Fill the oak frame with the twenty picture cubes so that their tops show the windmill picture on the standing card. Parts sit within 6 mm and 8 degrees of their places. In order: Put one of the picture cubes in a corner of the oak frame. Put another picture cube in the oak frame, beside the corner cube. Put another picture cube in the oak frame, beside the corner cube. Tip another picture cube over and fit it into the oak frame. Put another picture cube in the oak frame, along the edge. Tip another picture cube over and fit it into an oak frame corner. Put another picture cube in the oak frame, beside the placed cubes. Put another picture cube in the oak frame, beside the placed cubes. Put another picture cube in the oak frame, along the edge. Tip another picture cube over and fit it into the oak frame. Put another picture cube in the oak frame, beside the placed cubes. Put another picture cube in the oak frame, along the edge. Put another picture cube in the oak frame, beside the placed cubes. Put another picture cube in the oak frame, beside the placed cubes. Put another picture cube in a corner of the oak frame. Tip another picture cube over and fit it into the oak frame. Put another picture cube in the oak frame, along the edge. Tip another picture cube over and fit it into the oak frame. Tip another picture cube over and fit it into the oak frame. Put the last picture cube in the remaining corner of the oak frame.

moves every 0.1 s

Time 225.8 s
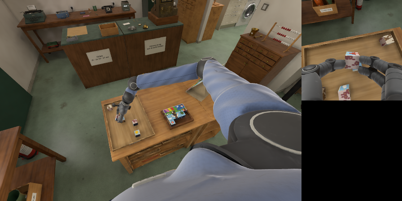C550 R440708383454588495491501600032t500473658i515527660m485527660e584598386 E472550

R514502532500512531500e575524464
R515503534501512532500e563525463
R514504535503513532500e548530463
R513509533504513529500
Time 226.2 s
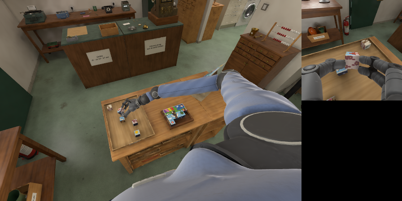C550 R444709399420560507509501600032t500473658i515527660m485527660e609608373 E472550

R513514533505513526500
R511517527505512520500
R509518520504509514500
R505515512503506508500
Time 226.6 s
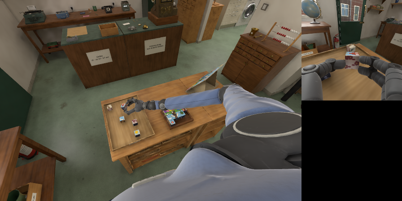C550 R449715412409535522524500597032t500473658i515527660m485527660e613622362 E472550

R502510504502504504500
hold
R500501499
hold
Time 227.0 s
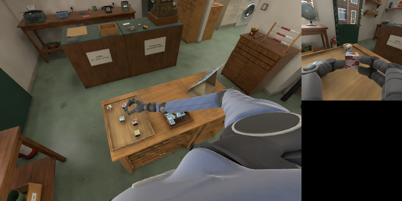C550 R449718414409531526527500596032t500473658i515527660m485527660e612625360 E472550

hold
hold
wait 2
R499498498
hold
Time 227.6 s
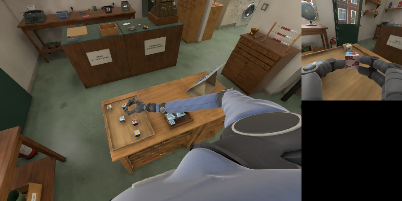C550 R449718414409531526527500596032t500473658i515527660m485527660e612625360 E472550

hold
R499505498
R498512497
R499515497499500501500e491508498
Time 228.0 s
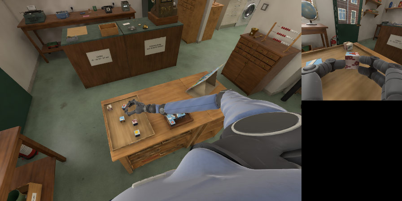C550 R449721413408531526527500596032t500473658i515527660m485527660e610627359 E472550

R500515499
R500512499
R500508498
R500502499501501499500
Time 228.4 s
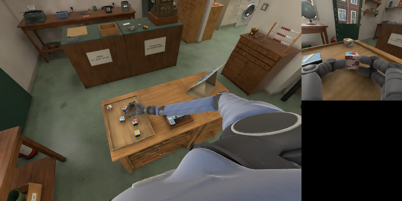C550 R449727413408531526527501596032t500473658i515527660m485527660e608630358 E472550

hold
R499498499500500500500
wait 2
Rt500505498i500496499m500496499
Rt500502500i500499500m500499500
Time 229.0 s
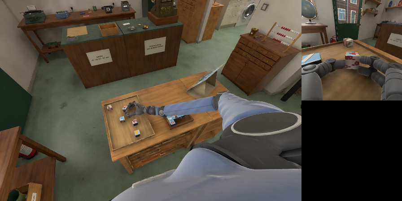C550 R449727413409531526528500596032t500473658i515527660m485528660e608630358 E472550

Rt500499500i500501500m500501500
Rt500497500i500502500m500502500
Rt500496500i500504500m500504500
Rt500492501i500508502m500508503
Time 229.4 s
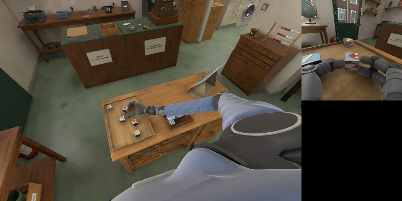C550 R449727413409531526528500596037t500470659i515530660m485530660e608630358 E472550

Rt500492502i500508503m500508503
Ri500506503m500506503
hold
hold
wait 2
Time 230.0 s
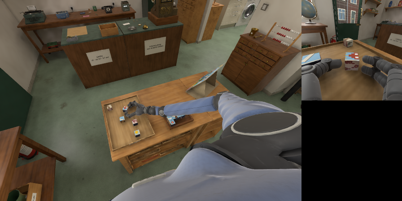C550 R449727413409531526528500596051t500463661i515537664m485537663e608630358 E472550

R500497499
R500493499
R500488499
R499479499500498499500
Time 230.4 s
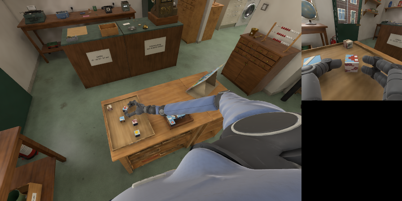C550 R449723413409531526527500596051t500463661i515537664m485537663e609629358 E472550

R499472499499496497500e509477513
R499472500499491492500
R498477501498485488500
R498484503498480485500e490469526
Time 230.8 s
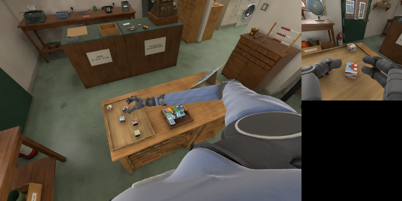C550 R448713414410543511512499599052t500463661i515537664m485537663e611616366 E472550

R498493502499477481500e480478524
R498496502500476479500e469484524
R497495501502475479500e458488525
R497495501504475479500e448492525
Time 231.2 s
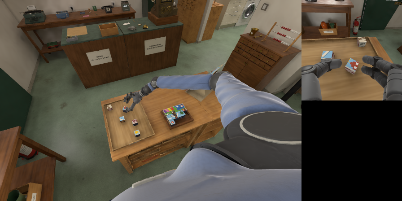C550 R448712414427567483476498597052t500463661i515537664m485537663e600609376 E472550

R496496500505475479500e441489526
R495496499507474480500
R495496499510473480500
R495495500513471479500
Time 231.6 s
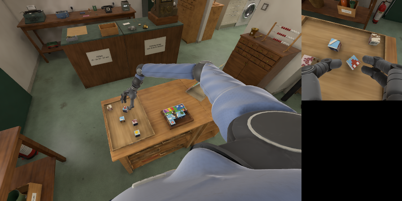C550 R447712413458586471440498580052t500463661i515537664m485537663e577601386 E472550

R496497499516471479500
R496497498518471481500
R496501498518472484500
R497506498518474487500e454481506
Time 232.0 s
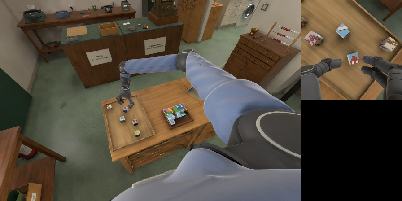C550 R447713414490598485412499547052t500463661i515537664m485537663e554589393 E472550

R498511497516479490500
R498513498512484494500
R499511497507490496500
R500506499504496498500
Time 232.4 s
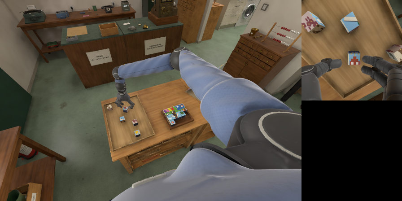C550 R447718414500600499404500528052t500463661i515537664m485537663e544586394 E472550

hold
R499500498
hold
hold
hold
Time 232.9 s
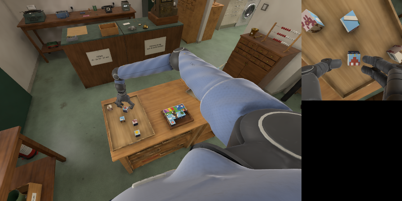C550 R447719414500600500404500528052t500463661i515537664m485537663e544587394 E472550

R496507499501497500500t500501499i500499500m500499500
R493515500501496500500t500503498i500498499m500497499
R495513499500498500500i500497497m500496497
R499507499t500501500i500499500m500499500
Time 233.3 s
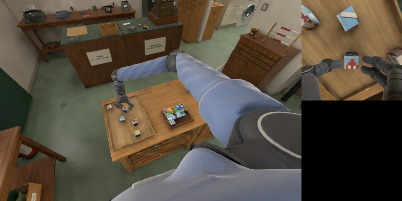C550 R445724414500600500403500524047t500465659i515535663m485535662e540589393 E472550

R500502498t500502500i500498500m500498500
Rt500505499i500496500m500497500
Rt500505498m500496499
Rt500506498i500494496m500494496
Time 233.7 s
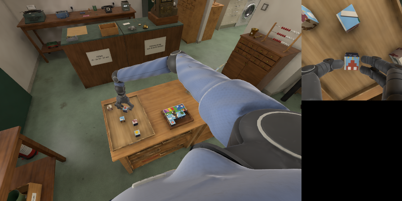C550 R445725414500600500403500524040t500469658i515532662m485532662e540590393 E472550

Rt500504500i500500498m500500498
Rt500503501i500493499m500494499
Rt500502501i500495500
R500499499t500497501i500499500
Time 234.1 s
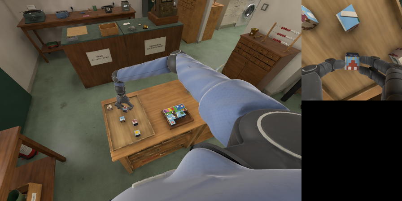C550 R445725414500600500403500524033t500472659i515528661m485528660e540590393 E472550

Rt500499499i500500499m500500499
Rt500502498i500499499m500500499
hold
Ri500497500m500498500
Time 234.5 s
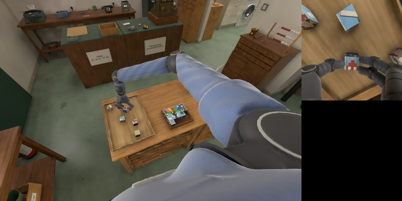C550 R445725414500600500403500524033t500472658i515528660m485527659e540590393 E472550

R500498499t500502500
R499494498i500497499
R500487498t500503500
R504476498500499500500t500503499m500498499
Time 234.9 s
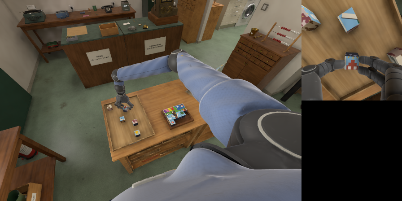C550 R446721414500600500403500524032t500472659i515527660m485527660e541589393 E472550

R510468498500498500500t500504499i500497499m500497499e513480507
R521469497500497500500e522480507
R533473496500496499500t500505498i500496499m500496499
R547484495499494499500t500506498
